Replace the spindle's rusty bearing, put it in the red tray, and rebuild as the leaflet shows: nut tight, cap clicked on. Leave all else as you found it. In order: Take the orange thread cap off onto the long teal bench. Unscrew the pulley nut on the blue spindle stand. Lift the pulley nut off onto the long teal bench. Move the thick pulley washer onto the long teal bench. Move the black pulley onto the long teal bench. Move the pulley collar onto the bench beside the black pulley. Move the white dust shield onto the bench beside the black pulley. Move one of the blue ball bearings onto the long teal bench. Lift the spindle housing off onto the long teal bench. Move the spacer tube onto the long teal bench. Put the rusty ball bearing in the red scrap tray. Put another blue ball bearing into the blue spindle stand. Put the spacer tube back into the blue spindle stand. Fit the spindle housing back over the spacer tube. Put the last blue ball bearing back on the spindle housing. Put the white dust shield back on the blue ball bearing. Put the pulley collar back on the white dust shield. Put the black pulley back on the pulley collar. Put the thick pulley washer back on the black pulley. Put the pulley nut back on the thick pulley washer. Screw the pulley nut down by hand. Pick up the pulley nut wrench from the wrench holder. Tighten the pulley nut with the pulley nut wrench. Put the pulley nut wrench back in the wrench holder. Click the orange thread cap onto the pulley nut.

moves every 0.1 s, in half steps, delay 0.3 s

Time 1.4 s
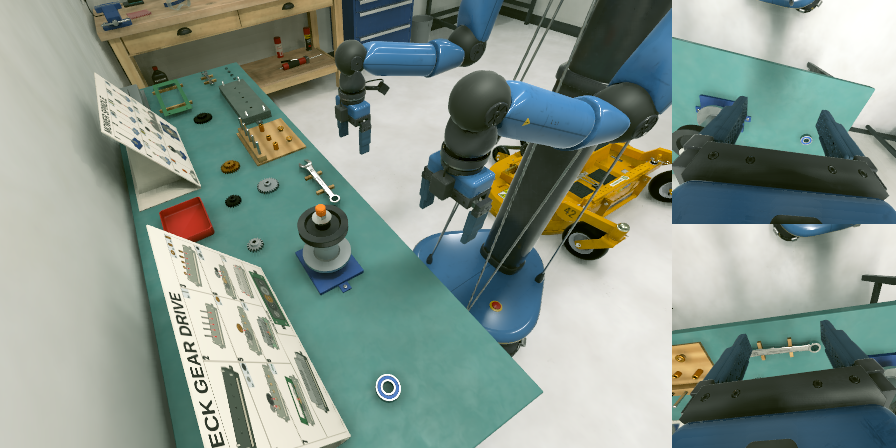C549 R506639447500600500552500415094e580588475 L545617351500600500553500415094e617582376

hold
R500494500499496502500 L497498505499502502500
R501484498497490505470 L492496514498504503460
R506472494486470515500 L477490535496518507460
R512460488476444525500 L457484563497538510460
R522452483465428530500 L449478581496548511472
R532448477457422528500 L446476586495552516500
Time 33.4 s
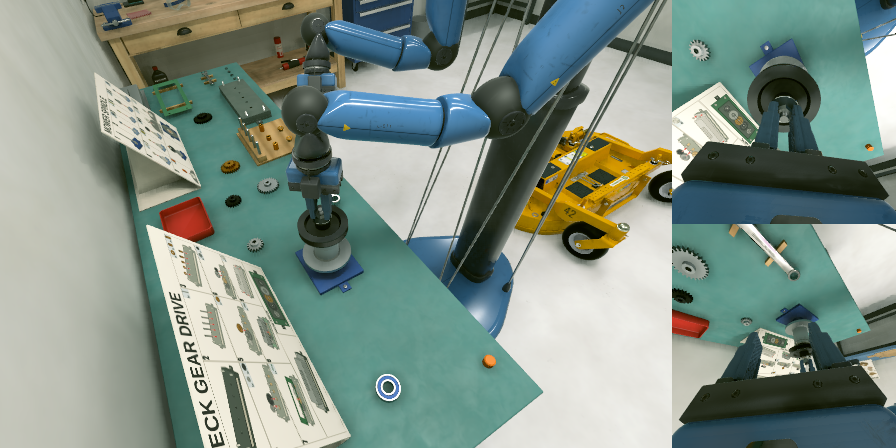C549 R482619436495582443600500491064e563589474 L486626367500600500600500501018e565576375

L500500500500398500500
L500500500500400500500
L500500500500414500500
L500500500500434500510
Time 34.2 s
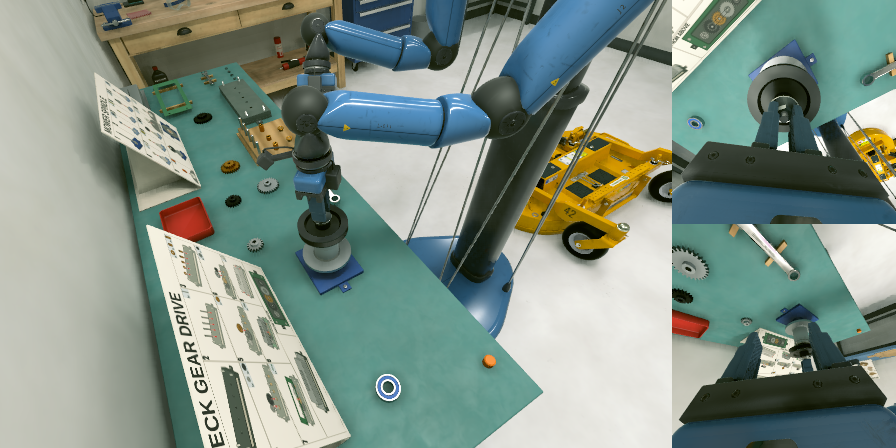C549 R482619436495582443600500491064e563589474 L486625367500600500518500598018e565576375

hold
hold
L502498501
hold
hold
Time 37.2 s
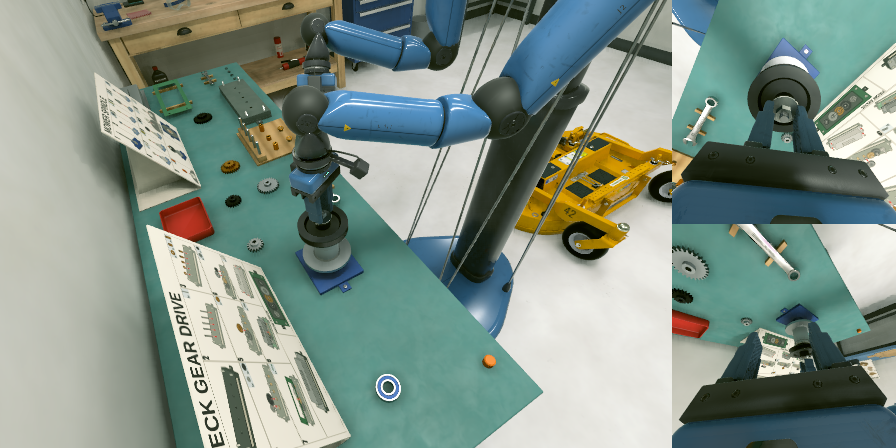C549 R482619436495582443600500491064e563589474 L486625367500600500431500428028e565576375

L500500500500602500500
L500500500500602500500
L500500500500600500500
L500500500500586500500
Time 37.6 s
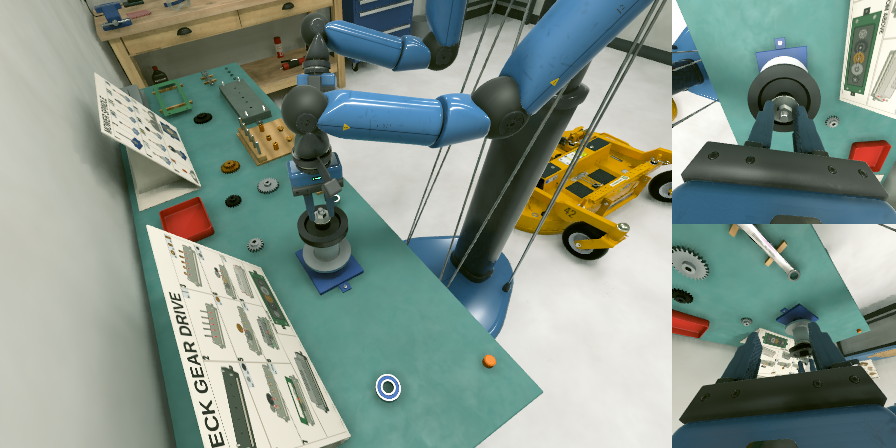C549 R482619436495582443600500491064e563589474 L486625367500600500400500498028e565576375

L502500501500566500500
L502498501500536500500
L500498500500512500500
hold
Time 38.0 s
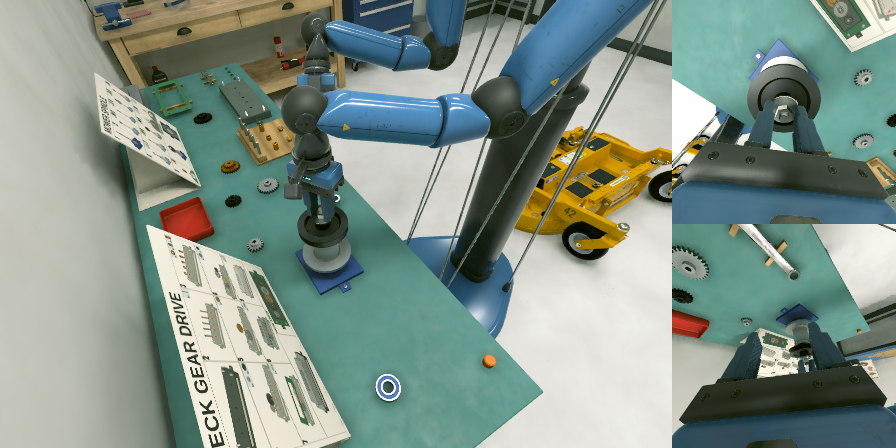C549 R482619436495582443600500491064e563589474 L486625367500600500420500559028e565576375

L500500500500500500472
hold
hold
hold
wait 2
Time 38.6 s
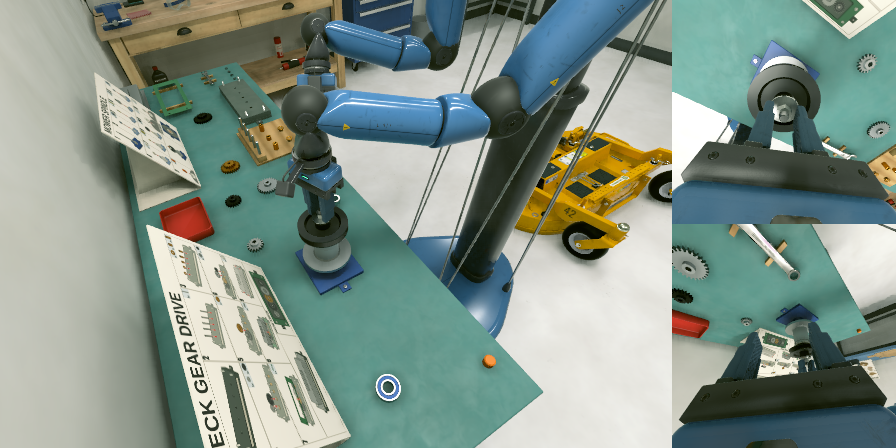C549 R482619436495582443600500491064e563589474 L486625367500600500423500564028e564576375

L500500500500494500500
L500500500500472500500
L500500500500448500500
L500500500500424500500
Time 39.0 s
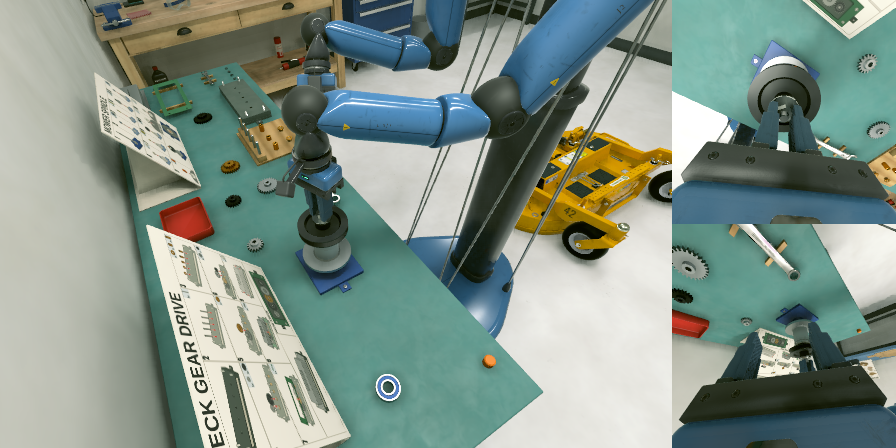C549 R482619436495582443600500491064e563589474 L486625367500600500423500563019e564576375

L500500500500406500500
L500500500500398500500
L500500500500396500500
L500500500499396502500
